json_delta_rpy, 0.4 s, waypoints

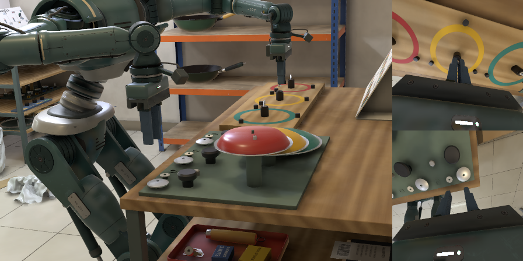R 351 -399 114, 1 0 -100, -1 -100 0, 30. L 464 343 86, 0 0 -100, 1 -100 0, 4. Base. Camera 869 -1471 461, -35 90 -28, 94 35 -6

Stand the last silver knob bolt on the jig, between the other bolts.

{"right": {"position": {"x": 0.1, "y": 0.1, "z": 0.0}, "rotation": {"roll": 0.1, "pitch": 0.4, "yaw": 0.5}}, "left": {"position": {"x": -0.9, "y": 0.0, "z": -14.9}, "grip": 0.00}, "base": {"forward": -0.6, "left": -0.2, "turn_left": 0.0}}
